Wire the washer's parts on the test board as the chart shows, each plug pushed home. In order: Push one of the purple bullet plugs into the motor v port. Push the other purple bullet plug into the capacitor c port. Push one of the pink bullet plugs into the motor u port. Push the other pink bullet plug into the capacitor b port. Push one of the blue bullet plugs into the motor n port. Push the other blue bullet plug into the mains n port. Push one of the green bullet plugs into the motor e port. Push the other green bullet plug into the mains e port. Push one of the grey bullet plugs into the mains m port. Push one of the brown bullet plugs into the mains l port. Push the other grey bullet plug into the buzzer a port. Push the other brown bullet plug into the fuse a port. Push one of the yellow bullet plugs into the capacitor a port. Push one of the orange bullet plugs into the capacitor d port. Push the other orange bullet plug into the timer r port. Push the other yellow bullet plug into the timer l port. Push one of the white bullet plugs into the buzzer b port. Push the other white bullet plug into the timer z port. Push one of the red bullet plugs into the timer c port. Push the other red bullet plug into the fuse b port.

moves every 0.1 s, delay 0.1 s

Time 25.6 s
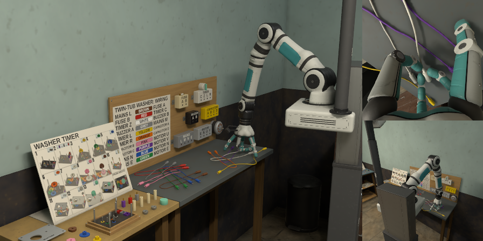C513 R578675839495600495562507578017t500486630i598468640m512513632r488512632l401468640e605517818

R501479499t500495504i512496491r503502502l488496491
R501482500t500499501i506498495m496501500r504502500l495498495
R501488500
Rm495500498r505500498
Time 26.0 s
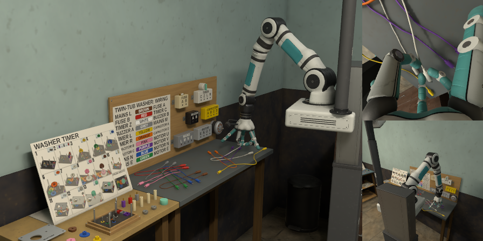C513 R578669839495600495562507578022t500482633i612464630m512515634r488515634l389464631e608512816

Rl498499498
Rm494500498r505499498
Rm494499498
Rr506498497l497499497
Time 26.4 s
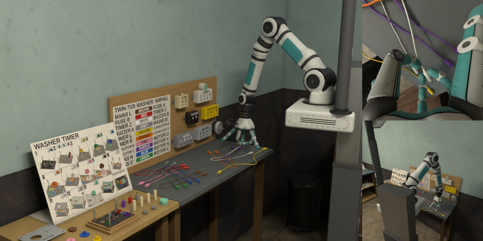C513 R578668839495600495562507578021t500482633i612464630m512515634r488515634l389464631e608511815

Rm493499497
hold
Rr506497497
R500495501m493499496r507497496
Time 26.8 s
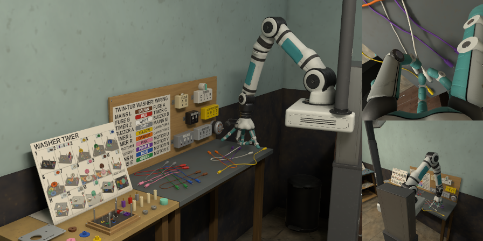C513 R578668839495600495562507578021t500482633i611464630m512514634r488515634l389464631e608511815

R498490502500500499500
R495482503m492499497
R492474505500498500500m492499497r508498496
R491466507501494499500
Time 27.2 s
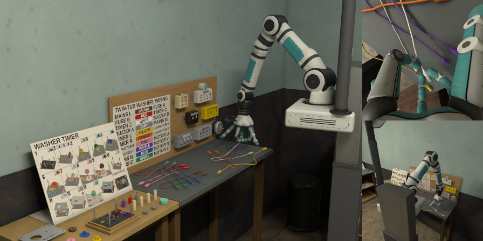C513 R576663841496600495562507578020t500482633i611464630m511514633r488514633l389464631e609509813

R489459508502489498500
R488454508503483498500m491500496r509498495
R487451508505477498500
R487449507506474498500
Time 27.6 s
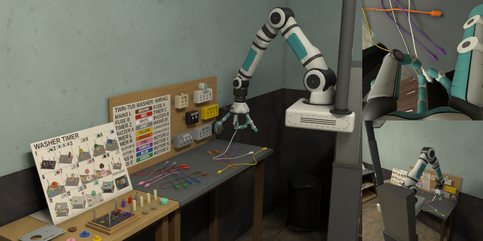C513 R571642845499600499540501592019t500482633i611464630m511514633r489514633l389464631e616498803

R486447505506472498500
R486447501507470498500
R486449498507469499500m490500496r510498496
R487452494507470500500
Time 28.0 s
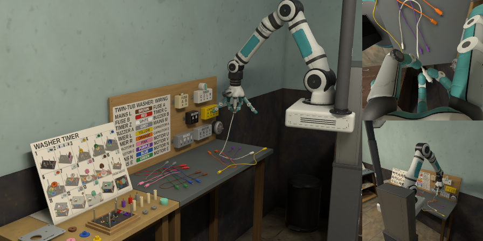C513 R564619846499600510496490599019t500482633i611464630m511514633r489514633l389464631e624490791

R489455492506472501500
R492461490505475501500r510498495
R494468491505478501500r511498495
R496477493504484502500
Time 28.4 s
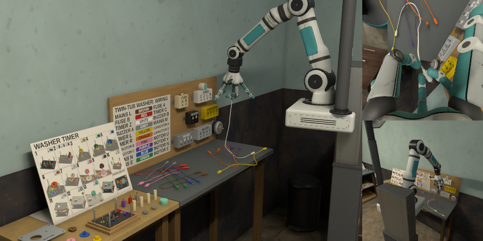C513 R560603842494598516463482591019t500482633i611464630m511514633r489514633l389464631e632486783

R498484495502490501500m489500496
R499492498501495501500
R500497499m489500495r511498494
R501499500499500500500r512498494
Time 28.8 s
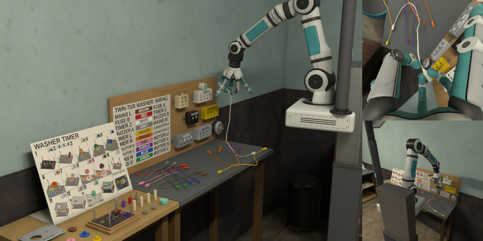C513 R558598840489598519451479584019t500482633i611464630m511514633r489514633l389464631e637484779

Rm488500495
R502500501500500500500
R502500500
hold
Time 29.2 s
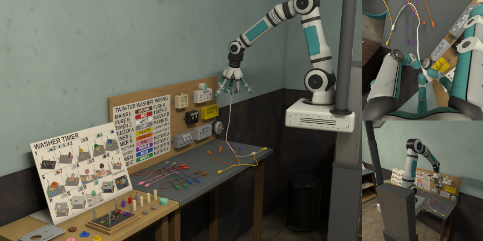C513 R558598840490598518451479584019t500482633i611464630m511514633r489514633l389464631e637484779

hold
Rr513498494
Rm487500495
hold
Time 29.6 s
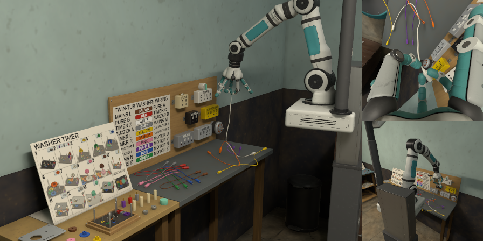C513 R558598840490598518451479584019t500482633i611464630m511514633r489514633l389464631e637484779

hold
hold
hold
Rm486500494r514498494
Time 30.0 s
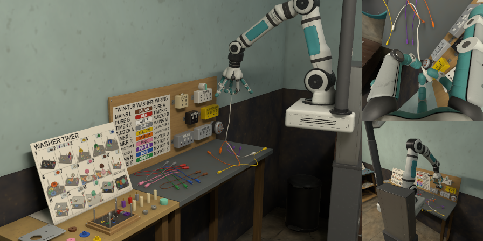C513 R558598840490598518451479584019t500482633i611464630m511514633r489514633l389464631e637484779

hold
hold
hold
Rr514498493
